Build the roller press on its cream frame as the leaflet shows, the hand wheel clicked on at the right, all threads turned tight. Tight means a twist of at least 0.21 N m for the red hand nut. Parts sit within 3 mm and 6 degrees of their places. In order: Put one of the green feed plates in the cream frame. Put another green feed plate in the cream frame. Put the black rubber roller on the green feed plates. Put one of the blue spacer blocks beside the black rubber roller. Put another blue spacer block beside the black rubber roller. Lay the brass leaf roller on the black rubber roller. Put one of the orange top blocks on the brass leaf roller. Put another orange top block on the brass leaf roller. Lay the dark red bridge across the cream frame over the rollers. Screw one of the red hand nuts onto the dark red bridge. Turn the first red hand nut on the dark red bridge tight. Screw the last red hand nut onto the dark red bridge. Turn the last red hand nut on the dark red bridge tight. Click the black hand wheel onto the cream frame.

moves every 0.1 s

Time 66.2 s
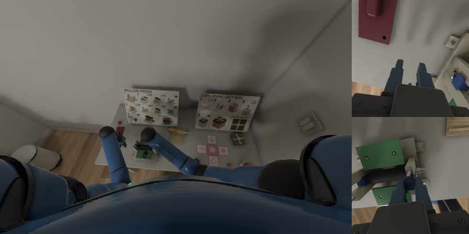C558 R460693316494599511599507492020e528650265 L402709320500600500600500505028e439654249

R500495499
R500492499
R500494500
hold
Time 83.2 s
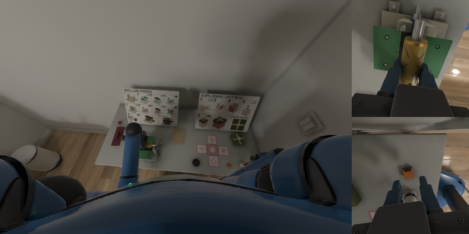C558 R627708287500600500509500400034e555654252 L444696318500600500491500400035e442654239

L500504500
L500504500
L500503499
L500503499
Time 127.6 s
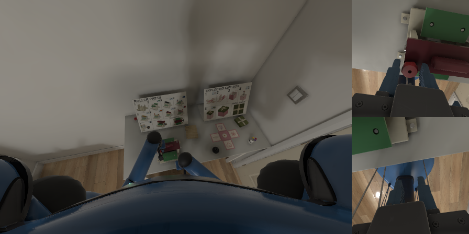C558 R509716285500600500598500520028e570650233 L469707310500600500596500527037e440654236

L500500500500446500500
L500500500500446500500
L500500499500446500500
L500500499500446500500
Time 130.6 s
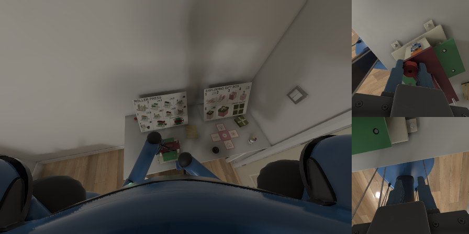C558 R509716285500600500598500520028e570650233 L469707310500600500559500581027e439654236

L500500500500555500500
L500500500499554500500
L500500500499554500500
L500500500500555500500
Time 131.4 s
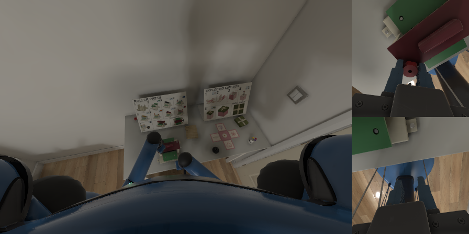C558 R509716285500600500598500520028e570650233 L469707310500600500574500433027e439654236

L500500500500554500500
L500500500500555500500
L501500500500555500500
L501500500500554500500
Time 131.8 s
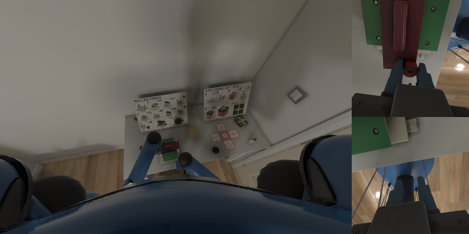C558 R509716285500600500598500520028e570650233 L469707310500600500500500400027e439654236

L500500500500555500500
L500500500500555500500
L500500500500554500500
L500500500500554500500
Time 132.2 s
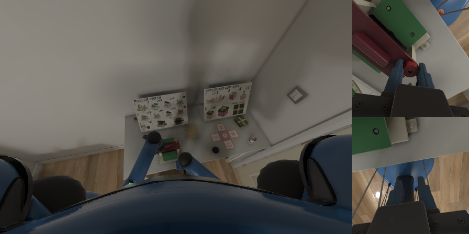C558 R509716285500600500598500520028e570650233 L469707310500600500426500433027e439654236

L500500500500555500500
L500500500500555500500
L500500500500551500510
L500500500500531500500
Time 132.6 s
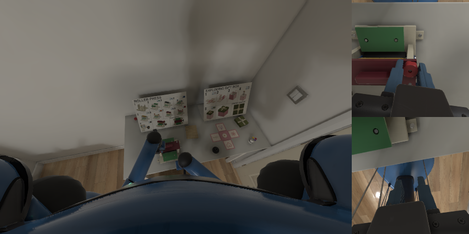C558 R509716285500600500598500520028e570650233 L469707310500600500400500508027e440654236

hold
hold
L500500500500496500500
L500500500500477500500
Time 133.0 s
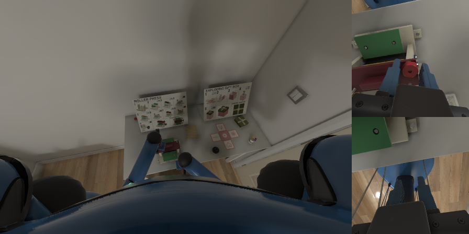C558 R509716285500600500598500520028e570650233 L469707310500600500401500514037e440654236

L500500500500456500500
L500500500500447500500
L500500499500446500500
L500500499500446501500
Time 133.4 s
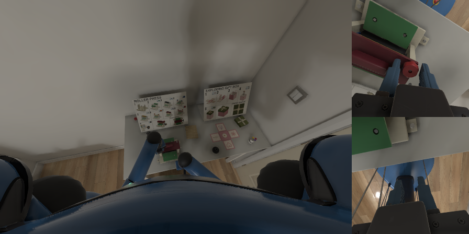C558 R509716285500600500598500520028e570650233 L469707310500600500417500444037e439654236

L500499500500446501500
L500499500500445500500
L500500500500445500500
L500500500500446500500
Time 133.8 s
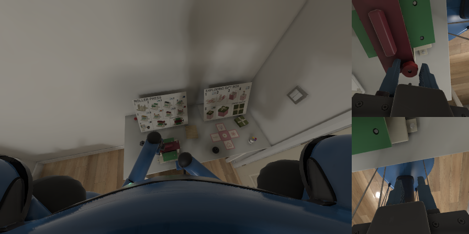C558 R509716285500600500598500520028e570650233 L469707310500600500487500401037e440654236

L500500500501446500500
L500500500500446500500
L500500500500446500500
L500499500500445500500
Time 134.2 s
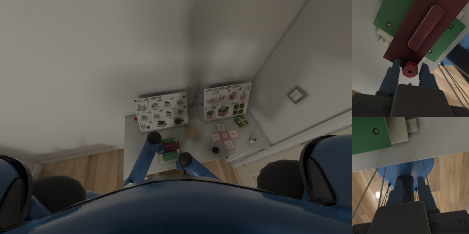C558 R509716285500600500598500520028e570650233 L469707310500600500564500423037e440654236

L500500500500446500500
L500500500500446500500
L500500500500446500500
L500499500500445500500
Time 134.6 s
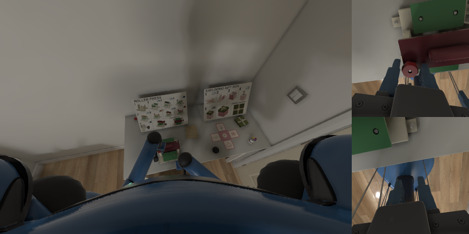C558 R509716285500600500598500520028e570650233 L469707310500600500600500495037e439654236

L500499500500445500500
L500500500500446500500
L500500500500446500500
L500500500501445500500
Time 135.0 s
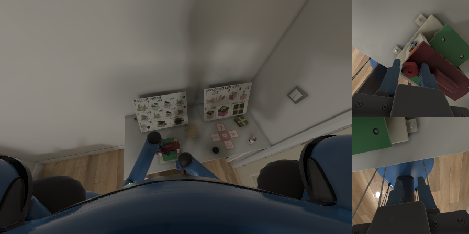C558 R509716285500600500598500520028e570650233 L469707310500600500570500571037e440654236

L500500500501445500500
L500500499500446500500
L500500500500446500500
L501500500500446500500
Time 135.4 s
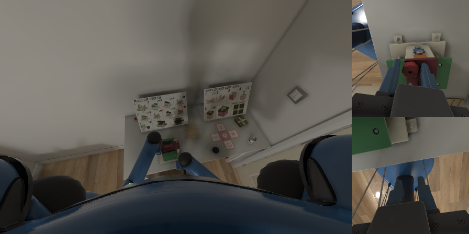C558 R509716285500600500598500520028e570650233 L469707310500600500494500600037e440654236

L501499500500445500500
L500499500500446500500
L500500500500450500500
L500500500500469500500
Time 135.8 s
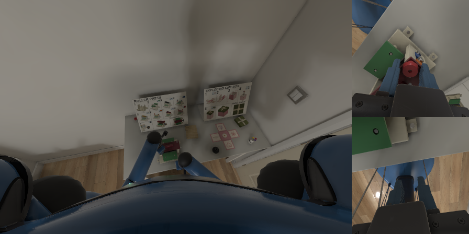C558 R509716285500600500598500520028e570650233 L469707310500600500424500565037e440654236

L500500500500489500500
hold
L500500500500500500463
hold
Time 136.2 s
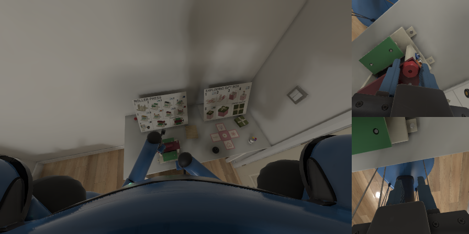C558 R509716285500600500598500520028e570650233 L469707310500600500418500557037e440654236

hold
hold
hold
hold
L500500499500523500500
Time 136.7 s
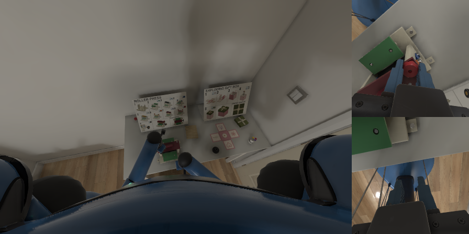C558 R509716285500600500598500520028e570650233 L469707310500600500418500557027e440654236

L500500499500547500500
L500500500500554500500
L500500500500554500500
L500500500500554500500
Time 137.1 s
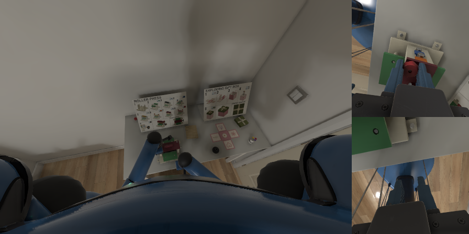C558 R509716285500600500598500520028e570650233 L469707310500600500480500598027e439654236

L500500500500554500500
L500500500500555500500
L500500500500555500500
L500500500500554500500
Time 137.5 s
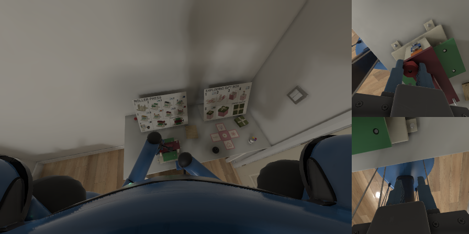C558 R509716285500600500598500520028e570650233 L469707310500600500559500580027e439654236

L500500500500554500500
L500500500500555500500
L500500500499555500500
L500500500499554500500
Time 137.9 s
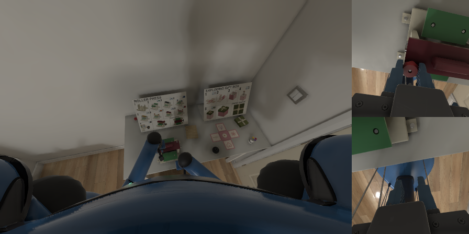C558 R509716285500600500598500520028e570650233 L469707310500600500600500510027e439654236

L500500501500554500500
L500500501500554500500
L500500500500555500500
L501500500500555500500
